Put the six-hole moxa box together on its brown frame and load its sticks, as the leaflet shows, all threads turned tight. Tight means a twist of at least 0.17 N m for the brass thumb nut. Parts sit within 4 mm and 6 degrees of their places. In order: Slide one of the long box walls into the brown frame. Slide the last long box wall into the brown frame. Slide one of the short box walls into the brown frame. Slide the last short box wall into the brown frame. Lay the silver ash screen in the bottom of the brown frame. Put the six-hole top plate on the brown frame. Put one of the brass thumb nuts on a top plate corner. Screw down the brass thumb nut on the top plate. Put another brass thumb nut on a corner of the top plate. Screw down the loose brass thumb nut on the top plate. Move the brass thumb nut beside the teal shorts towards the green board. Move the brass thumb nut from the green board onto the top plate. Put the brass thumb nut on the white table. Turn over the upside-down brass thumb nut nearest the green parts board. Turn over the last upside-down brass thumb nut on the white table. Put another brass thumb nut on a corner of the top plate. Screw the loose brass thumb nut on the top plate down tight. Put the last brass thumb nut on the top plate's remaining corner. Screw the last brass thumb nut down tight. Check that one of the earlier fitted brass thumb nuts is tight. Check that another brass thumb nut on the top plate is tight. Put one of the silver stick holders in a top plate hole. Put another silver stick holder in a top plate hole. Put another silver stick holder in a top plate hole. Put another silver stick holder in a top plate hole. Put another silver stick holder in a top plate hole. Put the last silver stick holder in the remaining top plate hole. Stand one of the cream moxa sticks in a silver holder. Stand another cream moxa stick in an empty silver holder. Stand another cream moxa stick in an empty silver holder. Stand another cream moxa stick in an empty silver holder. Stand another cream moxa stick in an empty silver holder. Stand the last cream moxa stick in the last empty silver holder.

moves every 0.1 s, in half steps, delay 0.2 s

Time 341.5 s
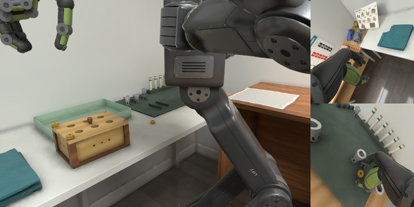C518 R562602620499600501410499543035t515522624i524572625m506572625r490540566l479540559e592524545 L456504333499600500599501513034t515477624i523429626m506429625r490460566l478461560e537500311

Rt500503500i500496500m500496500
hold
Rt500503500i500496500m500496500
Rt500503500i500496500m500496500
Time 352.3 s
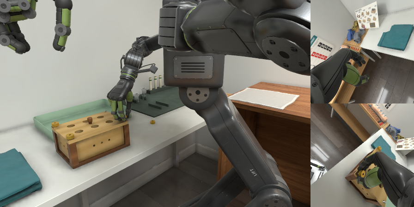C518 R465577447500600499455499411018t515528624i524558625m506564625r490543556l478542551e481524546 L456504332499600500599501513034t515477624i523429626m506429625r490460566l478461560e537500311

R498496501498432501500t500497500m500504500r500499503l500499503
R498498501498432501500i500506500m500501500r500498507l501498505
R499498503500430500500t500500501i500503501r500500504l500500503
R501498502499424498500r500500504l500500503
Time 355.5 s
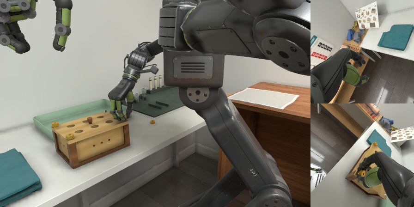C518 R465577447501600498436499423014t515531624i524557625m506564625r490543556l478542551e483531544 L456504332499600500599501513034t515477624i523429626m506429625r490460566l478461560e537501311

R499498503500458500500t500499500i500501500m500501500
R499498503502434499500t500498500i500503500m500503500
R499500503500424500500t500496500i500505500m500505500e473424504
R497500504499424498500t500494500i500511500m500506500r500498504l500499503
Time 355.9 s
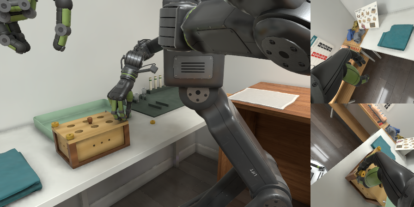C518 R465577447500600498455498411017t515529624i524557625m506565625r490543556l478542551e482527546 L456504332499600500599501513034t515477624i523429626m506429625r490460566l478461560e537501311

R495498504500426500500i500510501m500503500
R499498503500426500500t500498500r500498507l501498506
R501498502499424498500m500499500r500500504
R500498500497418499500r500500504l500500503
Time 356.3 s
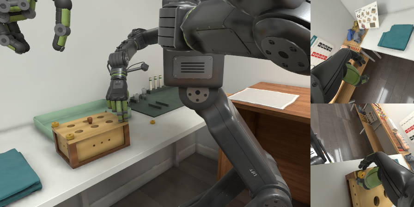C518 R464577447499600499509499400031t515524624i524568625m506571625r490541559l478541554e476514544 L456504332499600500599501513034t515477624i523429626m506429625r490460566l478461560e537500311

R500498500498412501500l500500502
R500498500500410500500r500500502l500500502
R500500500500412500500t500505500i500494500m500495500r500499502e460502428
R501502502500418500500
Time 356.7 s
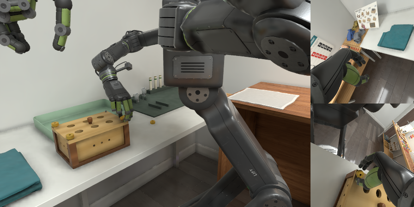C518 R464577447499600498566499425031t515524624i524569626m506570625r490541564l478540558e470516535 L456504332499600500599501513034t515477624i523429626m506429625r490460566l478461560e537500311

R501500502500426500500i500494500m500495500
R501500502500452500500t500499500i500496500m500495500
R501500502501480502500t500501500i500499500m499500500
R504500503501502502500t501506499i499498499m500499499r500500499
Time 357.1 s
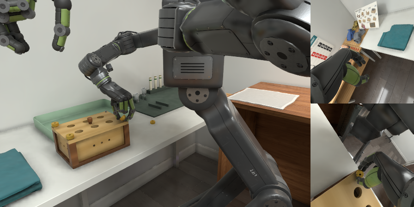C518 R464578447500600498596499473022t515526625i524563626m506565625r490540566l478540559e463517521 L456504332499600500599501513034t515477624i523429626m506429625r490460566l478461560e537501311

R504500503500524500500t501508498i499498499m500499499r500500498l501500498
R502500504500556500500t501509498i500497499m500497499r500500497e518498545
R504500503500582500500l500500497
R504500503500592500500r500501498
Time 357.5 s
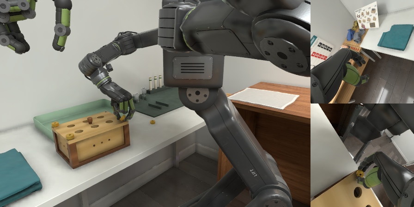C518 R464578447500600498594500465018t515528624i523561625m506563624r490540564l479540558e463517521 L456504332499600500599501513034t515477624i523429626m506429625r490460566l478461560e537501311

R505500502500592500500i499497499e536492565
R504500500500592500500r499501499
R504500500498590501500
R504500500497586499500t503506499
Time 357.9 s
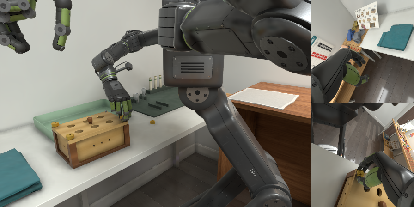C518 R464578448499600500551500414016t514530624i523560625m506561624r490541562l478540556e470516535 L456504332499600500599501513034t515477624i523429626m506429625r490460566l478461560e537500311

R507498496497580499500r500500499e532522533
R509498496497580499500t503507499l501501499e545578524
R505498497498584501500t502507498e548602512
R502498499498582501500t502508498i500498500m500498500r500500499
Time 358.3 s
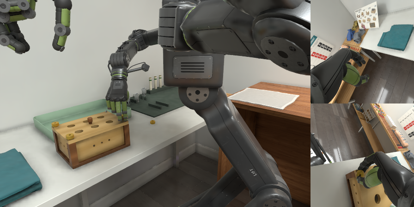C518 R465578447500600499490499400015t514529624i523558624m506561624r490541561l478540556e477515545 L456504332499600500599501513034t515477624i523429626m506429625r490460566l478461560e537500312

R499496498498576501500t502509498i500497500l500500499
R499496498498550501500t502510498i500496499m500498499r500501498
R497496499499522503500t502511497i499495498m500497499l500500499
R497498499t503512497i499494498m500497499r500501498l500501499
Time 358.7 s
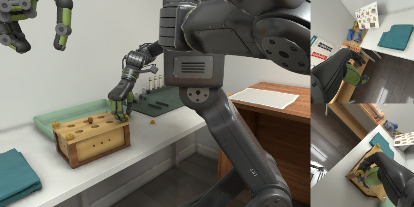C518 R465578447501600498439499421013t514531624i523558625m506559624r490541560l479540554e484533545 L456504332499600500599501513034t515477624i523429626m506429625r490460566l478461560e537501311

Rt503513496m500497499l500501499
Rl500500499
R498498496498494501500t501506499i500498500m500499500
R501498493498486501500t500499500i500501500m500501500r500500501l500499501
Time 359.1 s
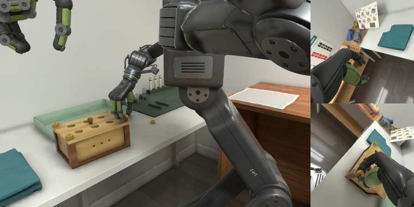C518 R465578447500600498435499424011t513531624i523557624m506557623r490542558l478541553e485535544 L456504332499600500599501513034t515477624i523429626m506429625r490460566l478461560e537501311

R501498493500466500500t500497500i500503500m500503500l500500501
R500498496500440500500t501496500i500505500m500506501
R500498500500424500500t502495500i500510500m500509501r500500502l501500502
R499498503498420501500t502495500m500508501r500498503l500500502e468428498
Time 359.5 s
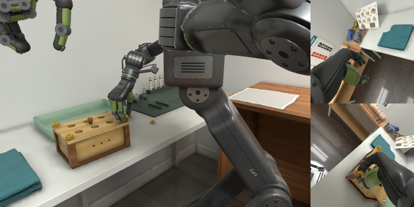C518 R466578446500600499451499413017t512527624i523559625m506559623r490542559l478541554e484532544 L456504332499600500599501513034t515477624i523429626m506429625r490460566l478461560e537501311

R498498501498420501500i500506501m500506501r500499504
R496498502498420501500t501500500i500503501r500498503l500500502
R498498501499418498500r500499503
R498496501499414498500r500500502
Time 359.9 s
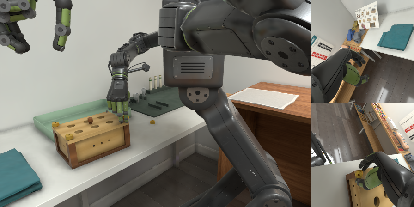C518 R465578446499600499509499400032t514522624i523569625m506569625r490541563l478541556e477519544 L456504332499600500599501513034t515477624i523429626m506429625r490460566l478461560e537501311

R500498500497410499500r500500502l500500501
R503498501498410501500m500501500
R501498502500412500500t500505500i500495500m500496500r500500501l501499502
R500500500500416500500e464494426
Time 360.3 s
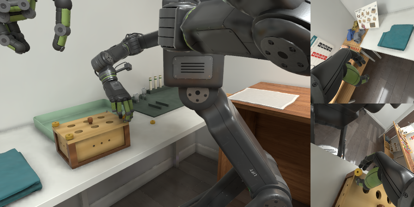C518 R465578446500600498567499426031t515523624i523569626m506569625r490540566l478540557e470519534 L456504332499600500599501513034t515477624i523429626m506429625r490460566l478461560e537501311

R500502500500430500500i500494500m500495500
R501500502501456502500t500504500i500495500m500495500
R501500502501482502500t500504500i500499499
R502500504500504500500t501502500i500497499m501500500
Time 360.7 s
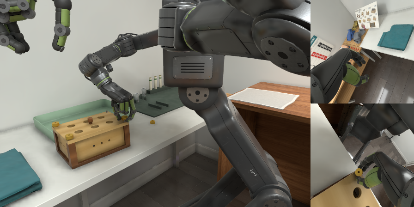C518 R465578445500600498596499474022t515528624i524565626m506565625r490540566l479539559e463519520 L456504332499600500599501513034t515477624i523429626m506429625r490460566l478461560e537501311

R502500504500528500500t501507498i499494498m500499499r500500498l500500499
R501498502500560500500t502514496i499490498m500496498r500500497l500500497e519500548
R501498502500584500500t502516495i499490497m499494497r500500497
R502498504500592500500t503515496i498488497m500494498r500500497l501501498
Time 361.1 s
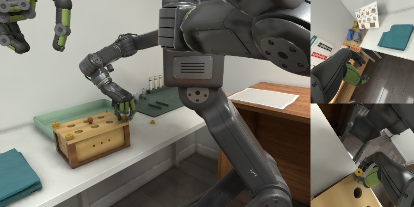C518 R465578446500600499593500463018t514529624i524564625m506562625r490540565l479540559e463519520 L456504332499600500599501513034t515477624i523429626m506429625r490460566l478461560e537501311

R504498503500592500500i498486496r500500497l501501498e538494568
R503498501500592500500t504514496i497486496r500500497l501501498
R503500501500590500500r500500497l500500498
R503500501498586501500e533504540
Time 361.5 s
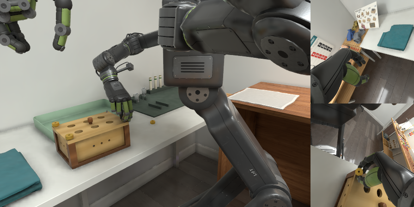C518 R465578446500600499549500413013t514532624i525564626m506556623r490540561l479541555e471519535 L456504332499600500599501513034t515477624i523429626m506429625r490460566l478461560e537500311

R504498500498584501500r500501497l500500498e543548533
R504498500500586500500e553594516
R503498501500588500500
R500498500498582501500t505515496r499501499l500501499
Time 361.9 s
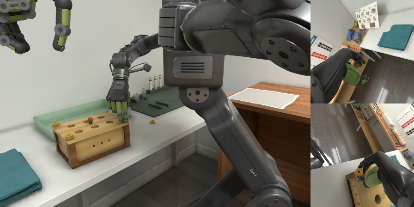C518 R466578446500600499478499402013t514531624i524564626m506556623r490541558l479541553e482527545 L456504332499600500599501513034t515477624i523429626m506429625r490460566l478461560e537501311

R500498500498566501500
R500498500500538500500
Rt504514496m500500501r500501499l500500499
Rt503513496i498488497m500501501
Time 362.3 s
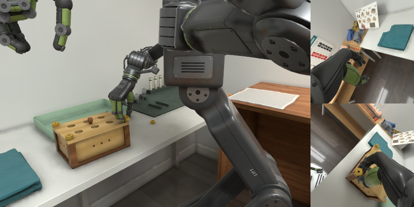C518 R466577446500600497437498422014t515531624i524564626m506556622r490541557l478542552e486537543 L456504332499600500599501513034t515477624i523429626m506429625r490460566l478461560e537500311

Rt503512496r500501499
Rt502508498i499492498
Rt500502500i500497499
Rt500498500i500501499r500499500
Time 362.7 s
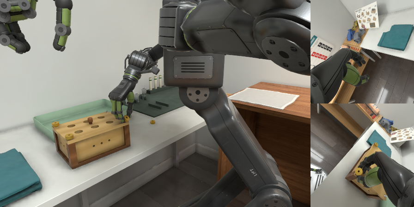C518 R466577446500600498436498424014t516531624i524565627m506556623r490542556l478542551e486539542 L456504332499600500599501513034t515477624i523429626m506429625r490460566l478461560e537500311

Rt500497500i500503500m500503500
Rt500495500i499506500m500507500r500500501l500500501
Rt500493500i499506499m500510501r500500503l500500503
R501500502t500496500i500503499m500509501r500499503l501497504
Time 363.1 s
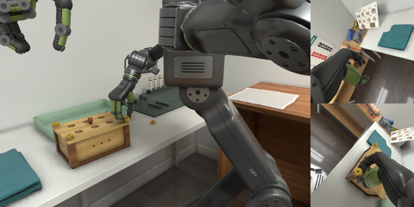C518 R466577446500600498436498424019t515528624i524567626m506558623r490541556l478541551e486539542 L456504332499600500599501513034t515477624i523429626m506429625r490460566l478461560e537500311

Ri500500499m500506501r500499507l501498505
R501498502m500503501r500499505l500499502
R501490502i500499500r500500504l500500502
R501482502r500500502l500500502
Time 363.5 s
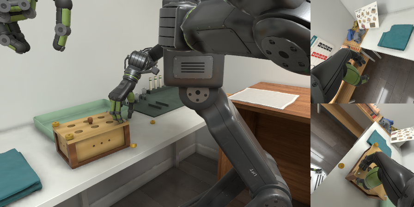C518 R466578446500600498436498423031t515523624i524571625m506569624r490540562l479539556e486539542 L456504332499600500599501513034t515477624i523429626m506429625r490460566l478461560e537500311

R501478502r500500502
R499480503500492500500l501500502
R499488503500458500500r500500501
R499496503500426500500l501500501
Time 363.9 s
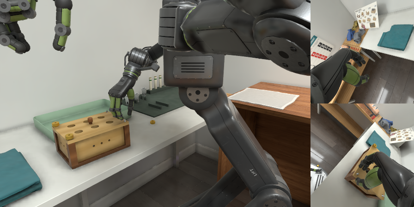C518 R466574446500600498436498423031t515523624i524570625m506569625r490540565l478539558e485537542 L456504332499600500599501513034t515477624i523429626m506429625r490460566l478461560e537500311

R497498504500414500500l500500501
R496498502498412501500e474454497
R498496501497410499500
R498498501499410498500
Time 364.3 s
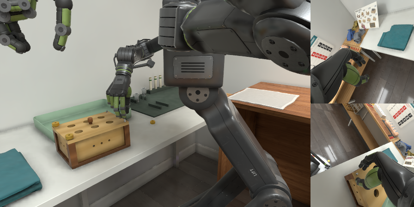C518 R465573446499600499484499401031t515523624i524570625m506569625r490540566l479539559e482527545 L456504332499600500599501513034t515477624i523429626m506429625r490460566l478461560e537500311

R498498501500410500500
R501498502498408501500
R501498502499410498500
R500498500500410500500
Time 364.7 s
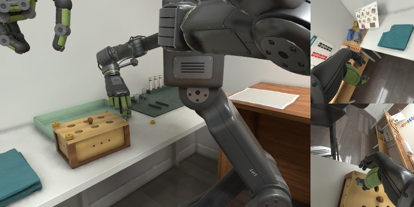C518 R465573446499600499550499413031t515523624i524570625m506569625r490540566l479539560e474523538 L456504332499600500599501513034t515477624i523429626m506429625r490460566l478461560e537501311

R500498500500408500500
R501498502500416500500
R501498502500448500500
R501498502501482502500
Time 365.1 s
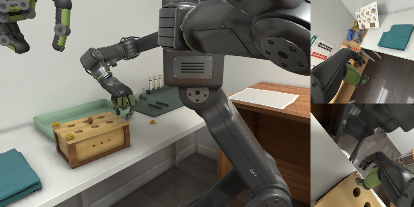C518 R465573446500600498594499465031t515523624i524570625m506569625r490540566l479539560e466523523 L456504332499600500599501513034t515477624i523429626m506429625r490460566l478461560e537500311

hold
hold
hold
hold
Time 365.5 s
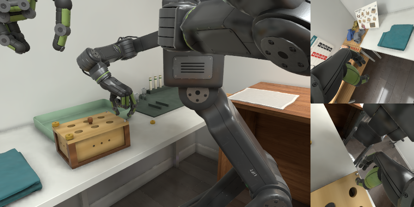C518 R465573446500600499598500480031t515523624i524570625m506569625r490540566l479539560e464523518 L456504332499600500599501513034t515477624i523429626m506429625r490460566l478461560e537500311

hold
R503500501
R503500501
hold
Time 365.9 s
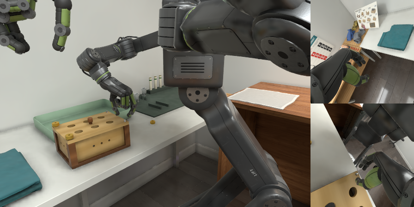C518 R465573446500600499598500479031t515523624i524570625m506569625r490540566l479539560e463523518 L456504332499600500599501513034t515477624i523429626m506429625r490460566l478461560e537500311

hold
R501508502
R501516502
R501518502
R501516502
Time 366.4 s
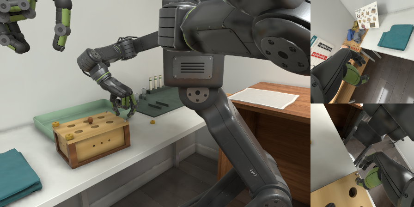C518 R465574445500600499598500479031t515523624i524570625m506569625r490540566l479539560e464523518 L456504332499600500599501513034t515477624i523429626m506429625r490460566l478461560e537500311

R501510502
hold
hold
hold
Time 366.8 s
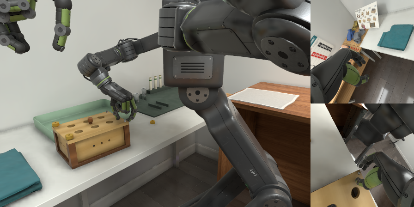C518 R465578446500600499598500479031t515523624i524570625m506569625r490540566l479539560e464525517 L456504332499600500599501513034t515477624i523429626m506429625r490460566l478461560e537500311

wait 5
R501500502t500505500i500495500m500495500
hold
Ri500495500m500495500
Rt500504500i500495500m500495500
Rt500504500i500496500
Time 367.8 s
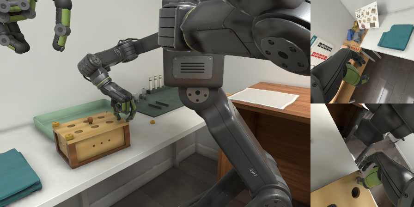C518 R465578446499600499598500479023t515527624i524566625m506565625r490540566l479539560e464525517 L456504332499600500599501513034t515477624i523429626m506429625r490460566l478461560e537500311

Ri500497500
hold
Rt500507498i499496499m500496499r500500499l500500499
R501498502501502502500t500502500i500498500m500499500r499500500l501500500e496492497
R501498502501510502500t500507498i500496499m500497499r500500498l501500499e499494503
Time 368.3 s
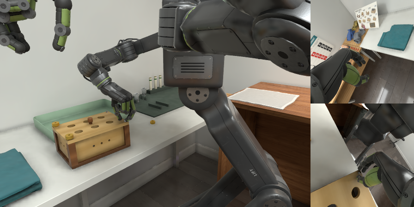C518 R465578446500600499598500479014t516531624i524561625m506561625r490540566l479539560e464525517 L456504332499600500599501513034t515477624i523429626m506429625r490460566l478461560e537500311

R501500502500522500500t499498501i501502500m500502500r500500501l500500501
R504500503500550500500m500502501
R502498504500578500500m500502501r500500501e529506564
R502498504498590501500
